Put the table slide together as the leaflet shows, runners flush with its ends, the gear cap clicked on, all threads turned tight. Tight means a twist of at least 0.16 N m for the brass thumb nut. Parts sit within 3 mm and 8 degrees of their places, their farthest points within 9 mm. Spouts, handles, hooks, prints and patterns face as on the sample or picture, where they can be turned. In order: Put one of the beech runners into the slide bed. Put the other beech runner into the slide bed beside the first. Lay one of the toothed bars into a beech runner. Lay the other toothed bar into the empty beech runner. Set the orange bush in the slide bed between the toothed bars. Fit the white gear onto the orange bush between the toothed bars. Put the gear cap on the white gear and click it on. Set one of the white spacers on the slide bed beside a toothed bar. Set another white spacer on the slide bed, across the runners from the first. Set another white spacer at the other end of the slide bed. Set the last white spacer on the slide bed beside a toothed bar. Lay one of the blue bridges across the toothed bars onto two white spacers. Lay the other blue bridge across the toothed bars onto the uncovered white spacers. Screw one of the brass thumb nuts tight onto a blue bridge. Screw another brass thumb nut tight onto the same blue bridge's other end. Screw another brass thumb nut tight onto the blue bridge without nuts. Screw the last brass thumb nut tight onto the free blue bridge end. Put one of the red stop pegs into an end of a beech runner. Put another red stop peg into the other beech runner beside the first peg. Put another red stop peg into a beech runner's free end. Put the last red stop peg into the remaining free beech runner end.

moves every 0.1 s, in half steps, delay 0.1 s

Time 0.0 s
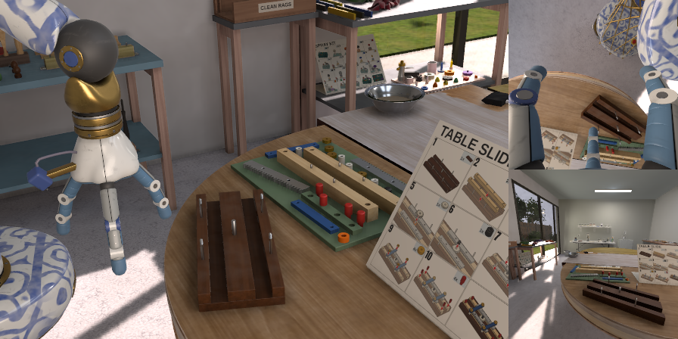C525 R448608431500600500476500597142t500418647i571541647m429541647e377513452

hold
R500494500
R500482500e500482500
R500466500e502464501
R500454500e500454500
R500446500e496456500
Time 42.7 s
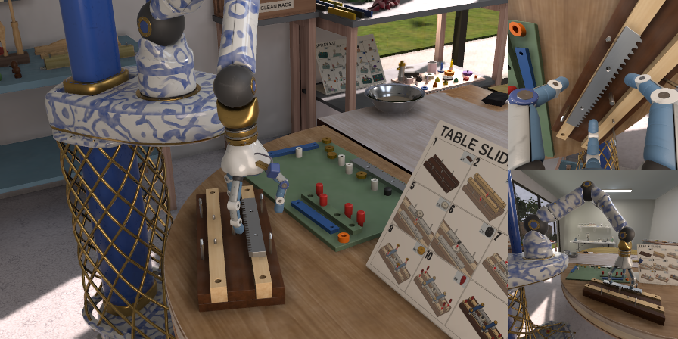C525 R492645510508600500401508491095t500451647i551529647m449529647e491527569

Ri496498500m504497500
R500498500i496498500m504498500
Ri496498500m504498500
Ri496498500m504498500
R502496501500498500500t500504500
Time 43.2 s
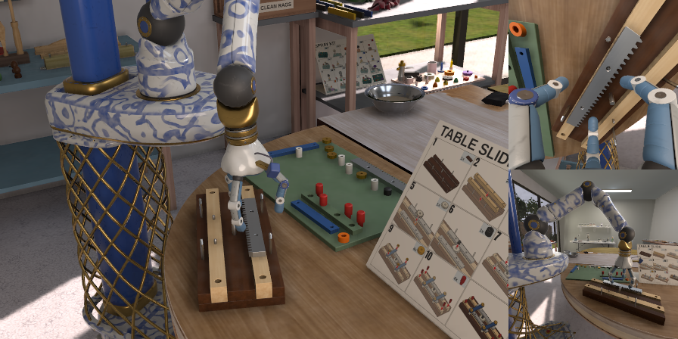C525 R493645510508600500401508491086t500451647i545526647m455526647e491527569

R503488504500494500500t500510500i493496500m507496500
R513480511500482500500t500512500i490494500m510494500
R529476526500460500500t500510500i490494500m510494500
R548480542500438500500i496497500m505498500
R561488553500422500500t500503500i495497500m505498500
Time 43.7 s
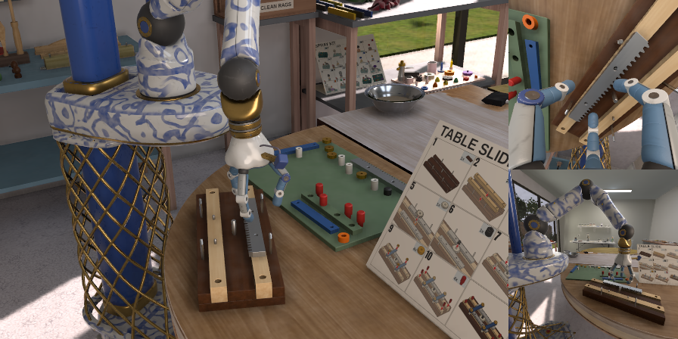C525 R496642513508600501403508477064t500462647i535520647m465520647e491524572

R567496558502414501500t500505499i494497499m506497499
R570502562502410501500t500501500i499500500m501499500e517494529
R570506562500410500500i499500500m501499500e519498525
R570508562501410498500e518500522
R569508559501412498500t500499500
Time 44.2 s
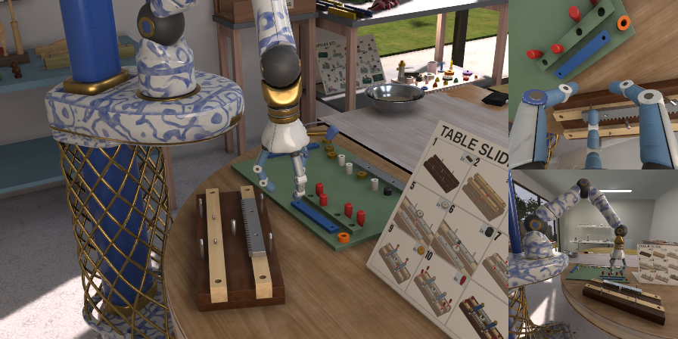C525 R513641528504600506446508416054t500466647i531518647m470518647e494521579

R568510561500412500500
R570510562500412500500
R570510562500410500500
R568510561501412498500
R570510562501410498500
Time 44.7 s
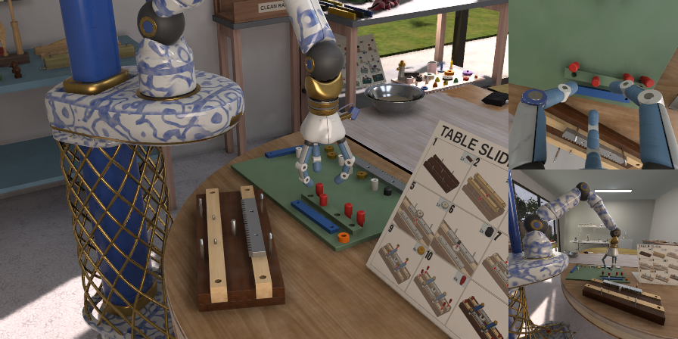C525 R531644544498600507524507403054t500465647i531518647m470518647e499523585

R568510561500412500500
R570510562500412500500
R569510564501410498500
R567512563501410498500
R569512564501410498500
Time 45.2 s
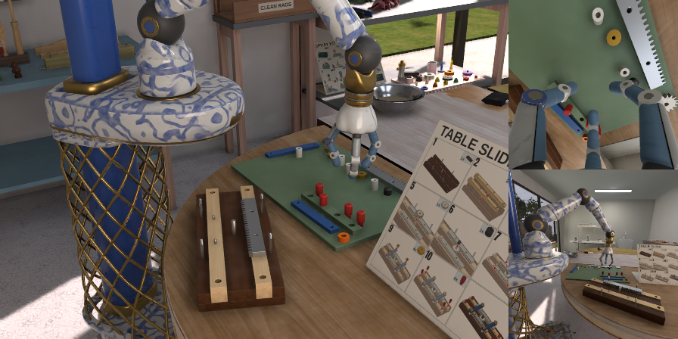C525 R549646560493600504587508451054t500465647i531518647m470518647e505527590

R569514564500412500500
R566516560500414500500
R560518555501422498500
R549520545501436498500
R530518529499460497500
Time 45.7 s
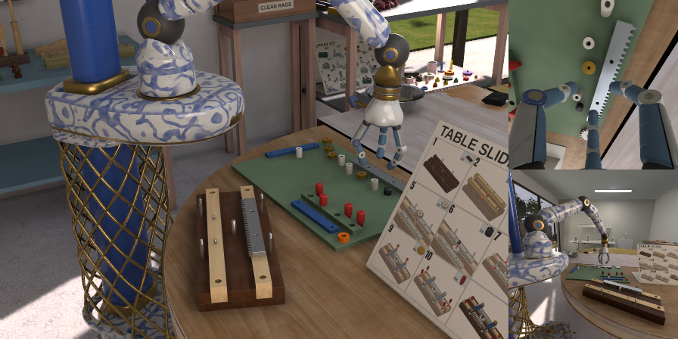C525 R566650575492600498596508527054t500465647i531518647m470518647e512535595

R517514515499478497500
R505508507
hold
hold
hold
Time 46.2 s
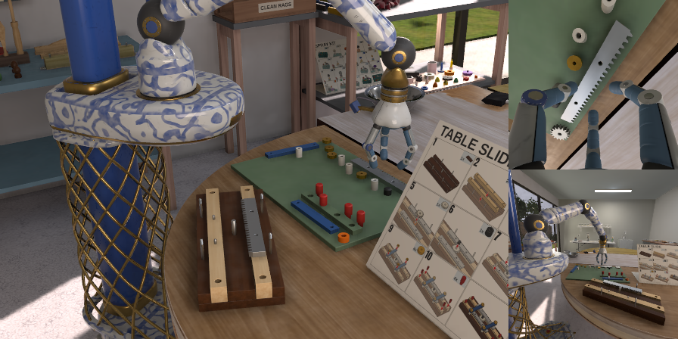C525 R571654579493600496588508546054t500465647i531518647m470518647e515539596

R497504496
R496508496
R493514496
R493518496
R495522497
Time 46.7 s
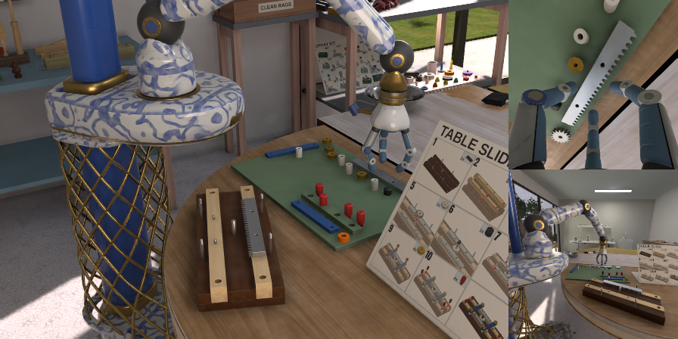C525 R570656579493600496589507546054t500465647i531518647m470518647e515539596

R498524499
R500520500
R500514500
hold
R500502500
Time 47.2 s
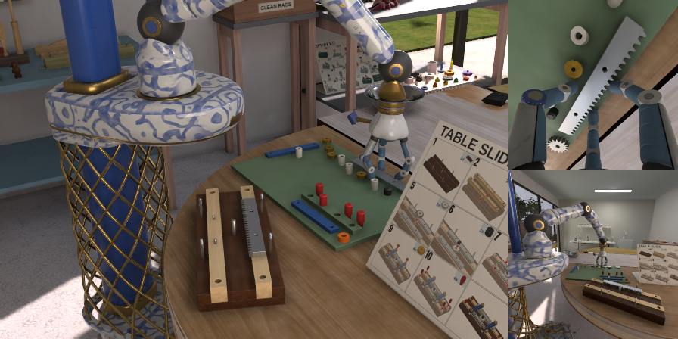C525 R569660578494600496589507546054t500465647i531518647m470517646e516542595

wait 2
Rt500511500
Rt500508502
Rt500509501
Rt500510500
Rt500510500
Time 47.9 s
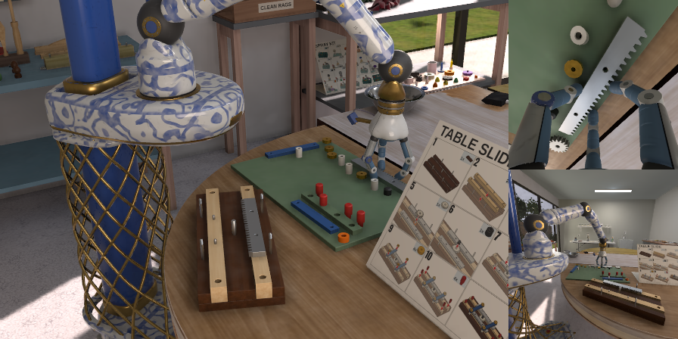C525 R569660578494600496589507546048t500474648i531518646m470518646e516542595

Rt500510500i500499500
Rt500510500
Rt500512498
hold
hold
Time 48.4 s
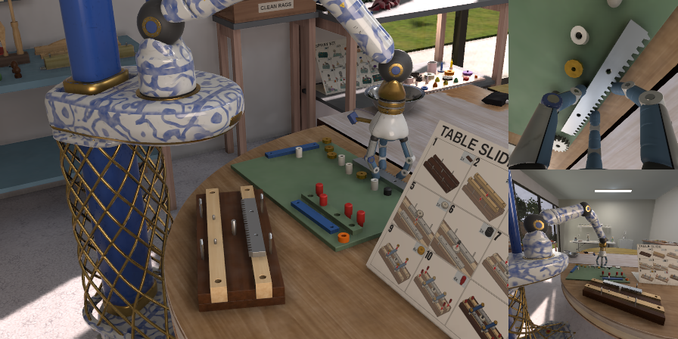C525 R569660578493600496589508546047t500480650i531522647m470522647e516542595

R497492501
R493480496
R479460485500502500500
R462446470500504500500
R440444454500508500500
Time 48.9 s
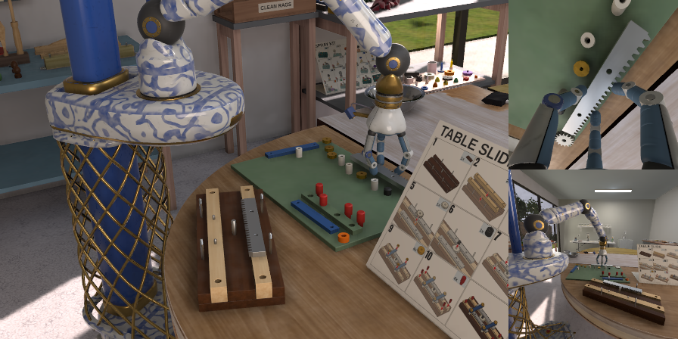C525 R566655576493600496589508545048t500480650i531522647m470522647e514539595

R426452443502510501500
R418464436502510501500
R412472434499510502500
R412478434499510502500
R412480434499510502500
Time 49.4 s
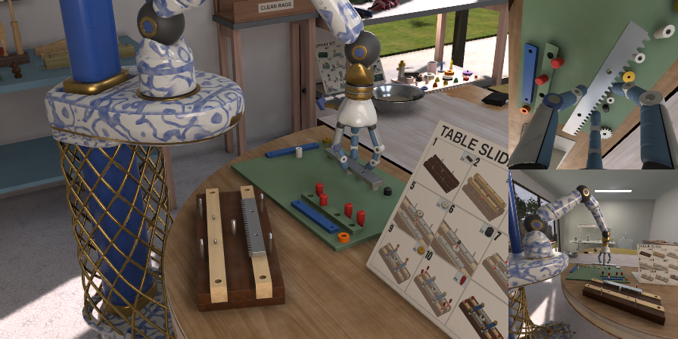C525 R546645561494600497593507537048t500480650i531522647m470522647e501524588

R412482431500510500500
R411484433500510500500e455476473
R411486433501510503500
R411486433501510503500
R413484432500512500500
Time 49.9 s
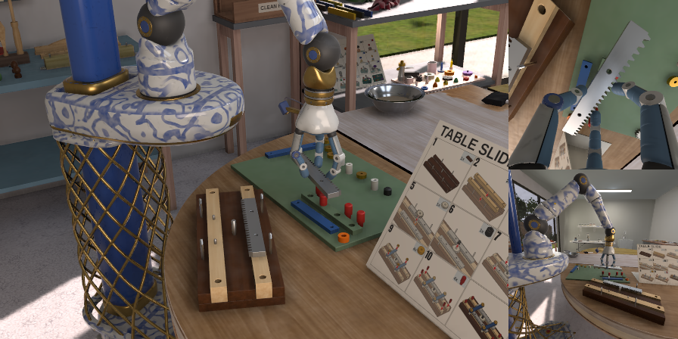C525 R523641544493600498596507529048t500480650i531522647m470522647e489517580

R411486433500512500500
R412486431499510502500
R412488434499510502500
R412490434499510502500
R412494434500510500500
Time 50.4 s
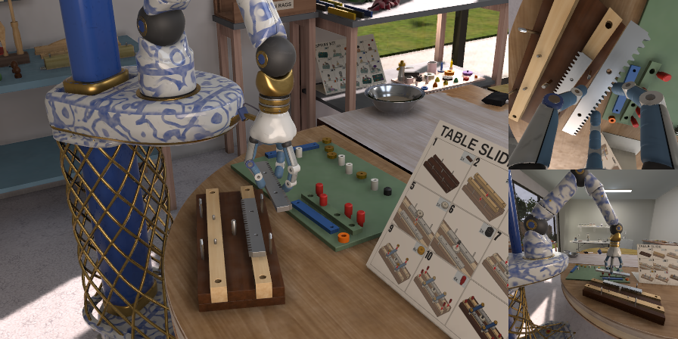C525 R497638525493600499598507518048t500480650i531522647m470522647e474513571

R412500431500510500500
R412510434499512502500
R427524445499510502500
R441536457498508499500
R464536473
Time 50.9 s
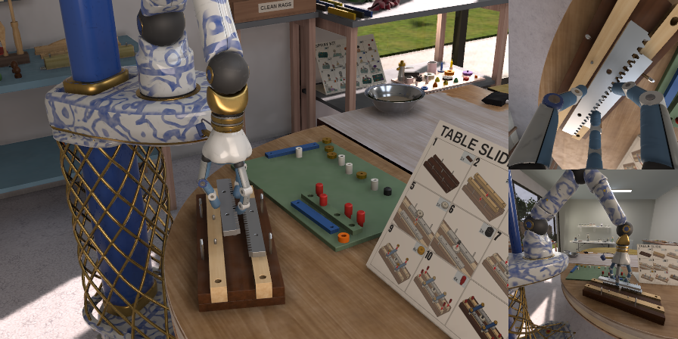C525 R478641511493600500599507510048t500480650i531522647m470522647e466516563

R486528488
R499516497499500502500
hold
R500498500
hold
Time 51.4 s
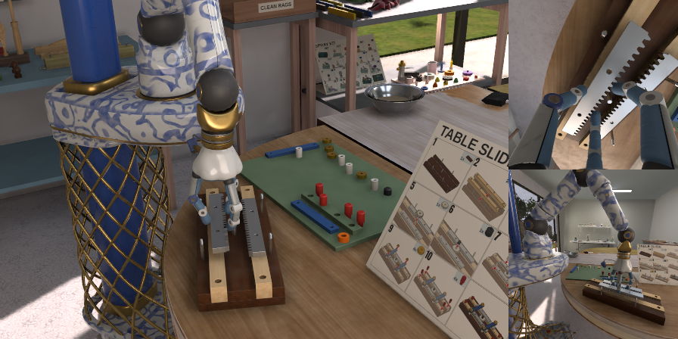C525 R475646508493600499599508509048t500480650i531522647m470522647e465521558

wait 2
R497500501
R495504502
R492506503499502502500
R495506502
R497506501
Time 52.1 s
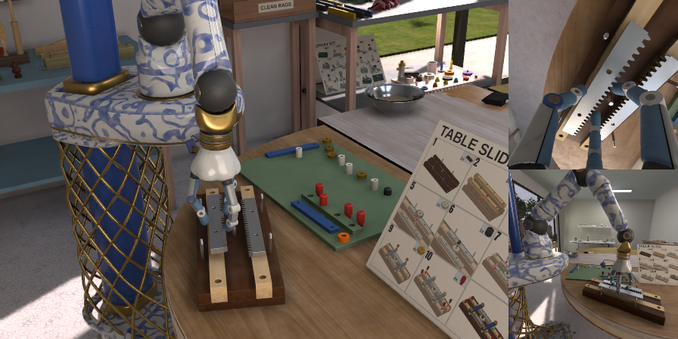C525 R473647509492600499599508508048t500480650i531522647m470522647e465521558

R500508500
R500508500
R500508500
R498506499
R498506499
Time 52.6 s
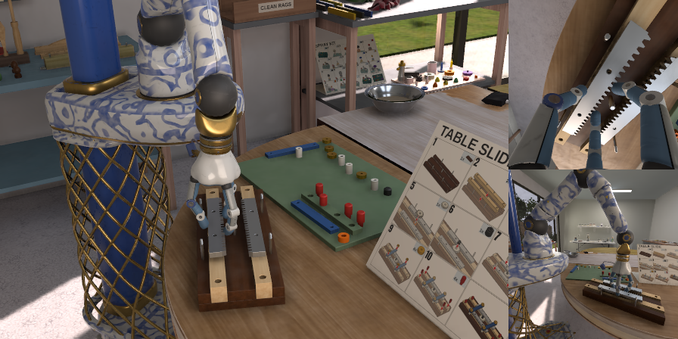C525 R473649509492600499599508508048t500480650i531522647m470522647e466522557

R500508500
hold
hold
hold
R499498502t500507498i500496500m500496500
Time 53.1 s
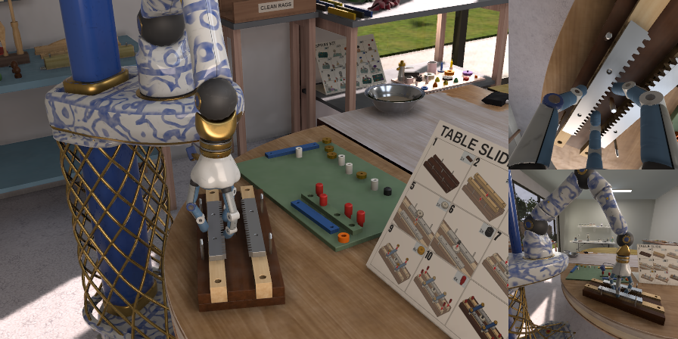C525 R473651509492600499599508508048t500480650i531522647m470522647e466523556

R499496502t500503499i500498500m500498500
R500496500t500499500i501500500m499500500
Ri501501500m499500500
Rt500499500i502501500m498501500
R500498500t500498499i503501500m497501500
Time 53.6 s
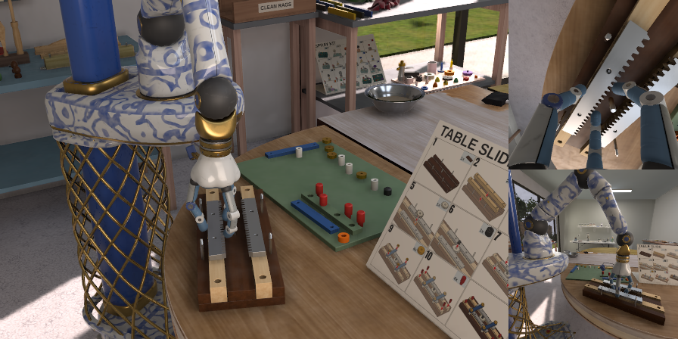C525 R473650509492600499599508508050t500478651i531523647m469523647e466523556

R500490500t500496499i505502500m495502500
R500484500t500489497i509503500m490503500
R500478500t500482497i513504500m487504500
R500478500t500478497i516506499m484505499
R500484500t500485498i511504499m489504499
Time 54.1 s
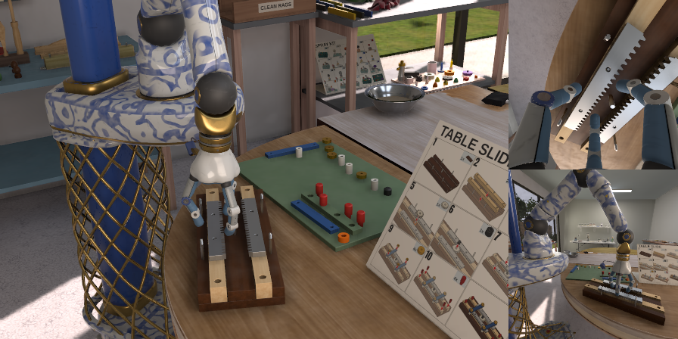C525 R473647509492600499599508508069t500468648i540526647m460526647e465521557

Ri505502499m495501499
Ri500499500m500499500
Ri497498500m503498500
Ri496497500m504498500
Ri496497500m504497500
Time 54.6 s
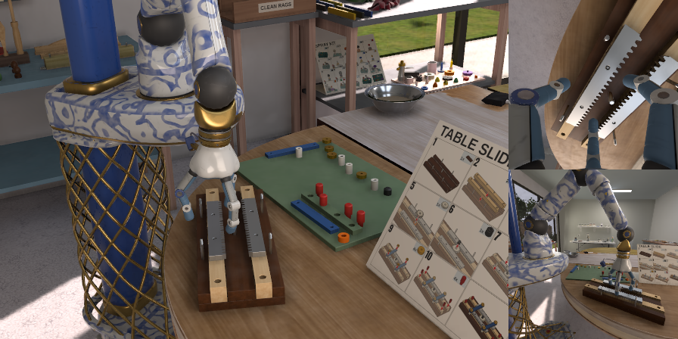C525 R473646509492600499599508508090t500453646i549528646m452528646e465520558

Ri496497500m504497500
Ri496498500m504497500
Ri496498500m504498500
Ri496498500m504498500
R502496501t500505500i496498500m504498500
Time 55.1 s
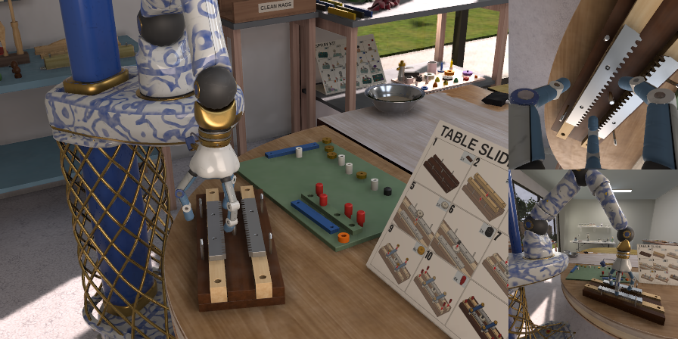C525 R473646509492600499599508508081t500453646i543525646m458524646e465520558

R509490500t500511500i492495500m508496500
R529486501t500512500i490494500m510494500
R555488501501500498500t500512500i490494500m510494500
R580494505502502496500t500512500i490494500m510494500
R597498504500502496500t500512500i490494500m510494500
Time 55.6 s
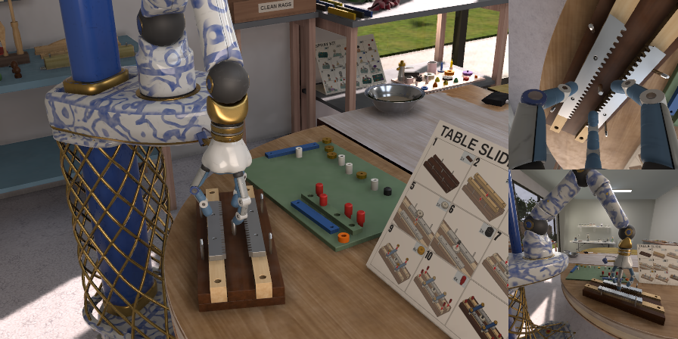C525 R481643509492600499599508508055t500467646i532518646m469518646e467519560

R605502506500502496500t500505500i490494500m510494500
R607504505500502496500t500504500i495497500m504498500
R607508505500502496500t500502500i496498500m504498500
R607508505500502496500t500503499i497499499m503498499
R607512505500502496500t500509496i489494495m512493495
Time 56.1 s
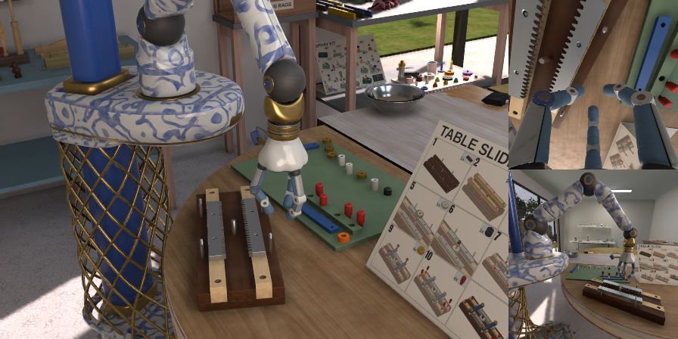C525 R512644510496600500600504506032t500477646i521512646m479512646e482527561

R607516505501502494500t500501500i498499500m502499500
R597522504501502494500t500507498i491495496m509495496
R584530502500502496500t500496503i504502503m496503503
R559532503499502497500t500496502
R533528501t500495502
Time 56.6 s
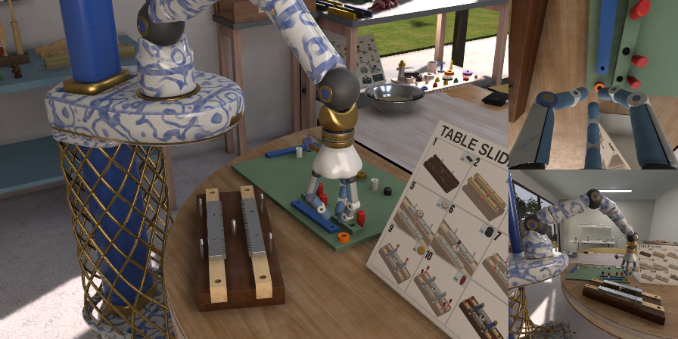C525 R534650511499600501600501504021t500481646i516509645m485509645e491538560

R512518499
R503508499499500497500
Rm499500500
hold
hold
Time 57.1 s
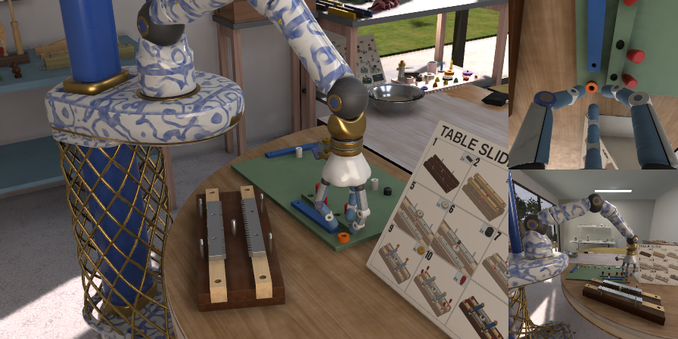C525 R537653511500600500600500504029t500478647i519511647m481511647e494543560

R496514500
R494526499
R494530499
R498528499
R499522502
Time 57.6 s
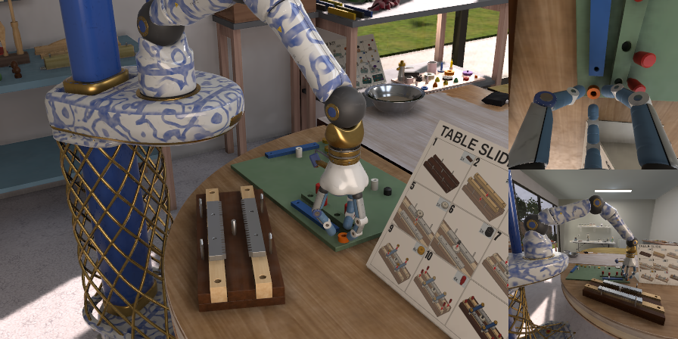C525 R536658510500600500600500504029t500478647i519511647m480511647e494545559

R500514500
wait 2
Ri502503501
hold
Rt500503500i499501501m503498500
Rt500506500i496499501m505497500
hold
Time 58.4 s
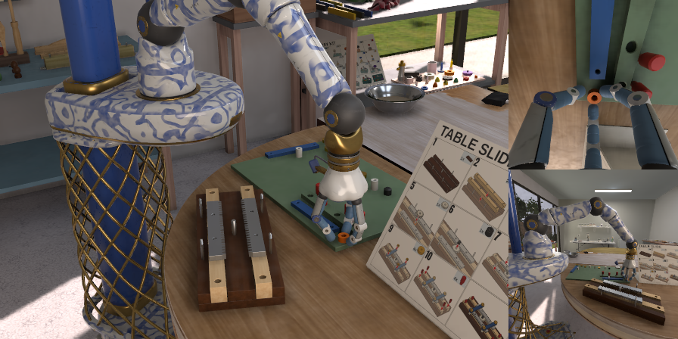C525 R536660510500600500600500504027t500478647i518509646m481511647e494547558

Rt500506500i495499500m505497500
Rt500505500i497499500
Rt500502499i496499498m504498498
Rt500506497i491495496m509495495
Rt500509494i486492492m514492491
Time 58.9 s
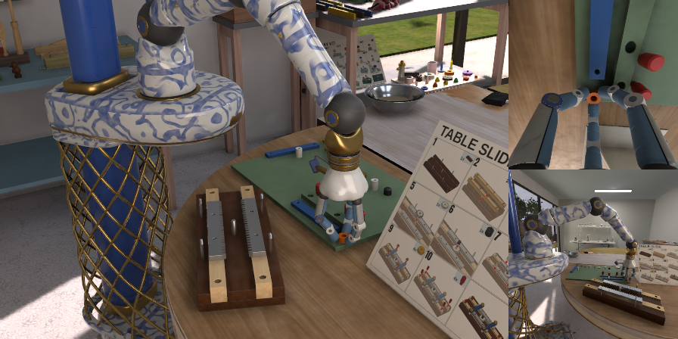C525 R536660510500600500600500504018t500484647i515508647m485509648e494547558

Rt500511494i486492491m515491491
Rt500510495i486492492
Ri487493493m515492492
R499498502
R493490501
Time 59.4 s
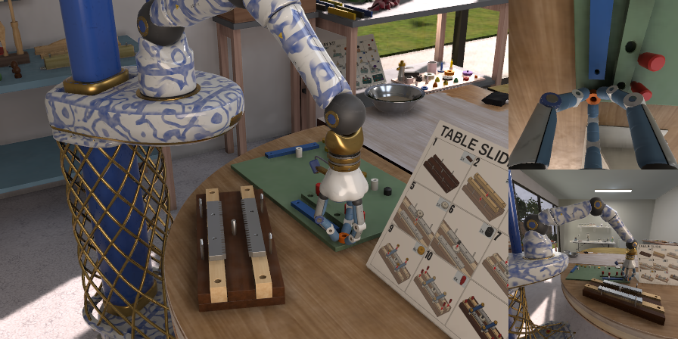C525 R536661510500600500600500504016t500485646i514507646m485508647e494547558

R485480499
R463470497
R439466496500498500500e471450504
R416464494
R403464492500496500500
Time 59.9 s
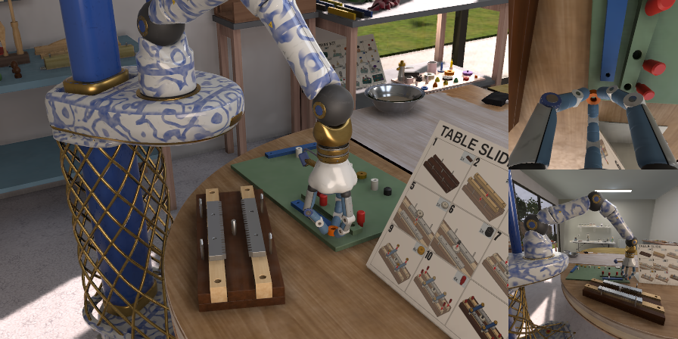C525 R528656510500600500600500504016t500485646i514507646m485508647e490540559

R396464493
R394466494501498503500
R394468492501498503500
R399472492
R405478493500496500500
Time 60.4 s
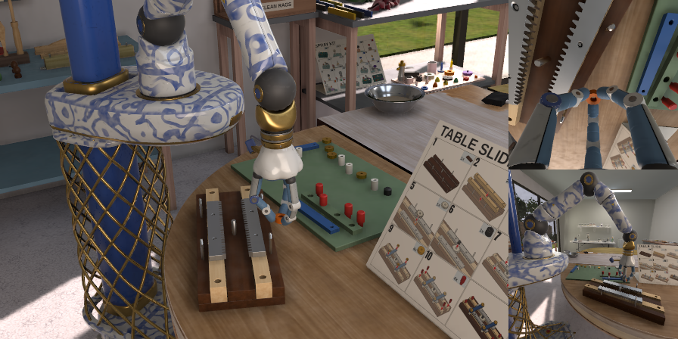C525 R502647509500600500600500507016t500485646i514507646m485508647e475526558

R418486495
R444496496
R468506497i487494494
R487506500
hold
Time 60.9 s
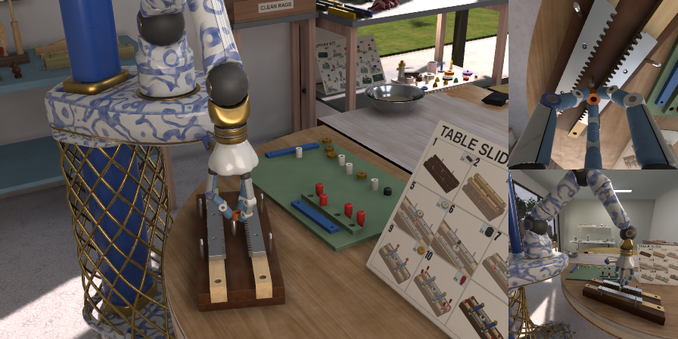C525 R484645508500600500600500508016t500485646i514507646m485508647e464521557

hold
hold
R500500500
R498502504t500509496i486494493
R495504506501500503500
R494504508
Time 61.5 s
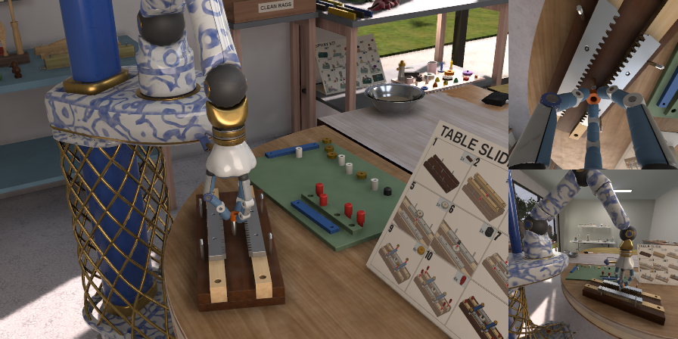C525 R483645508500600500600500508016t500485646i514507646m485508647e464521557

R495504511
R496504507
R498506504
R500510500
R500510500
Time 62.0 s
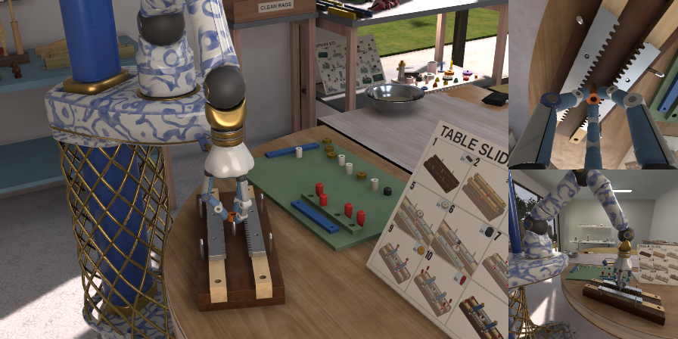C525 R482646510499600500600501508016t500485646i514507646m485508647e465521558

R500510500
R500510500
R500508500
hold
hold
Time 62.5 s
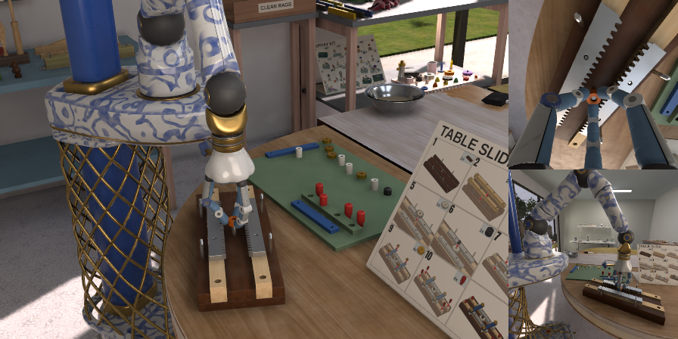C525 R482649510499600500600501508016t500485646i514507646m485508647e465522556

R500500500t500508496i487495493m514492492
Rt500504498i494498497m506496497
Rt500499500i501500500m500501500
Rt500499500i501500500m499501500
Rt500498500i501501500m499501500
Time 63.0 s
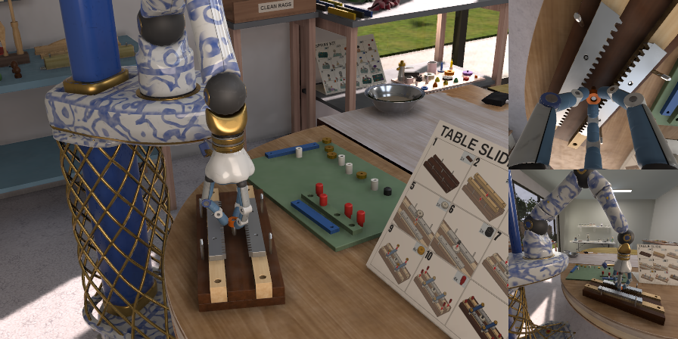C525 R482649510499600500600501508018t500484646i515508647m484509647e465522556

Rt500498500i501501500m498501500
Rt500496500i503502500m497502500
Rt500496500i504503500
hold
Rt500498500
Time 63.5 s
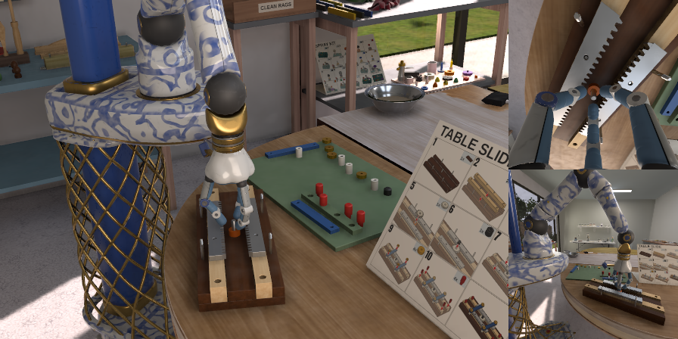C525 R482649510499600500600501508027t500479646i519511647m481511647e465522556

hold
hold
R504490502t500499501m499500500
R512480504t500493501i505503500m494503500
R534476513t500488500i510506500m490506500
R559478521t500487500i511506500m489506500
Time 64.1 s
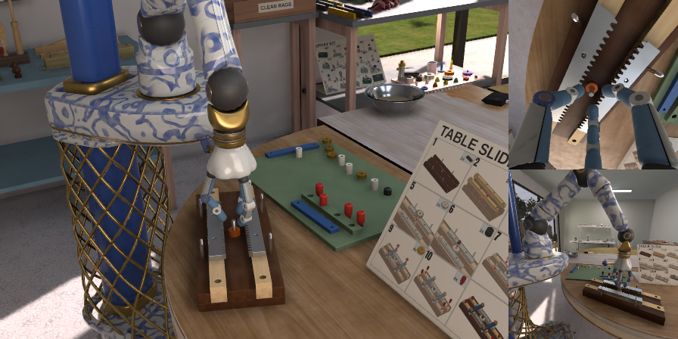C525 R484646510499600500600501508035t500474647i522512647m478513647e465521557

R583484526i508505500
R598490531500502500500
R604498534
R603502536
R601504535
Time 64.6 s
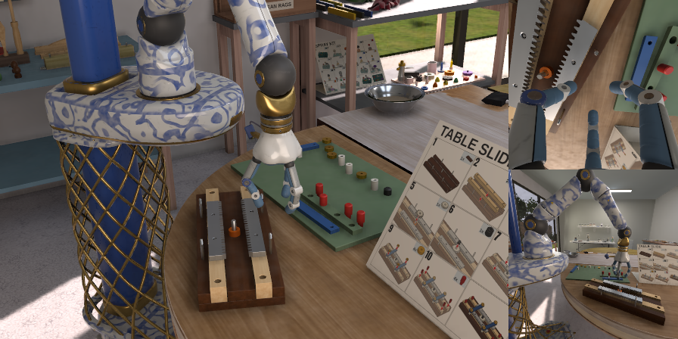C525 R510644519499600500600501507057t500463647i531518647m469518647e480522565

R602506533
R602508533501502498500
R602508533
R603508536
R604508534498502499500
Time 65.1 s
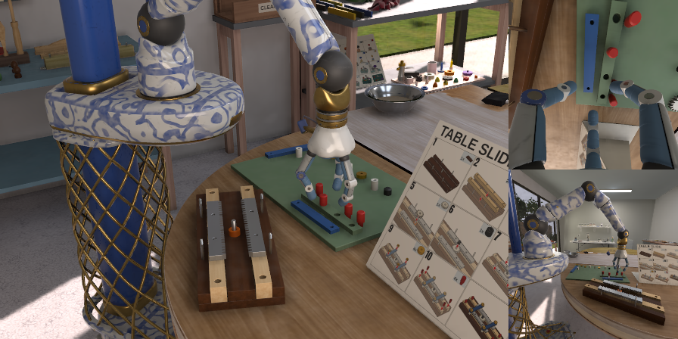C525 R537645527499600500600501507057t500463647i531518647m468518647e494529570

R604508534
R602508533
R602510533501502498500
R602510533
R602512533
